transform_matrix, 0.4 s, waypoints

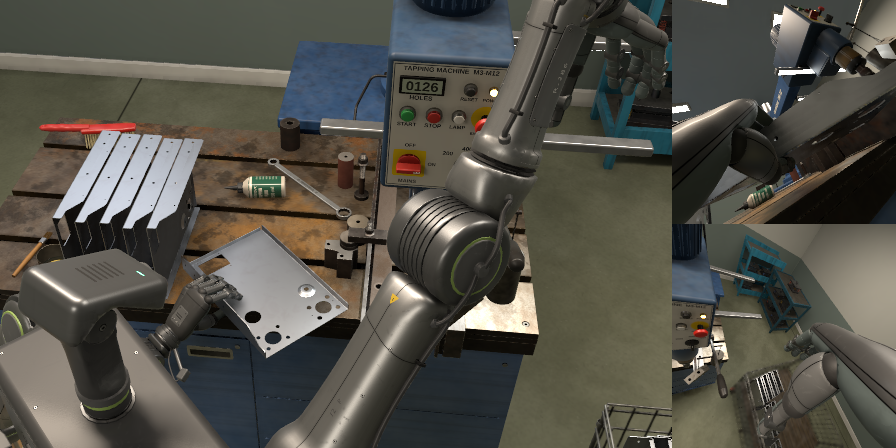R 685 -187 876, 0 0 -100, 100 0 0, 114, tips 18 -13 147, 25 124 148, 5 125 149, -15 125 145, -33 123 122. L 515 468 68, 95 3 -31, -31 -1 -95, 4, tips 18 -41 147, 24 -66 146, 5 -59 146, -14 -62 143, -33 -81 130. Camera -101 -630 1400, 48 57 -66, 77 -63 1
right matrix: -0.001 1.000 -0.003 0.685 1.000 0.001 -0.003 -0.187 -0.003 -0.003 -1.000 0.876; gripper: 0.114; thumb: 0.018 -0.013 0.147; index: 0.025 0.124 0.148; middle: 0.005 0.125 0.149; ring: -0.015 0.125 0.145; little: -0.033 0.123 0.122
left matrix: 0.033 -0.305 0.952 0.515 -0.999 -0.010 0.032 0.468 0.000 -0.952 -0.305 0.068; gripper: 0.004; thumb: 0.018 -0.041 0.147; index: 0.024 -0.066 0.146; middle: 0.005 -0.059 0.146; ring: -0.014 -0.062 0.143; little: -0.033 -0.081 0.130

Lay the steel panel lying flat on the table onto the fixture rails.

right matrix: -0.001 1.000 -0.001 0.685 1.000 0.001 -0.001 -0.187 -0.001 -0.001 -1.000 0.876
left matrix: 0.078 -0.258 0.963 0.517 -0.997 -0.022 0.075 0.452 0.002 -0.966 -0.259 0.156; gripper: 0.000; thumb: 0.022 -0.073 0.134; index: 0.024 -0.060 0.145; middle: 0.005 -0.056 0.145; ring: -0.014 -0.061 0.143
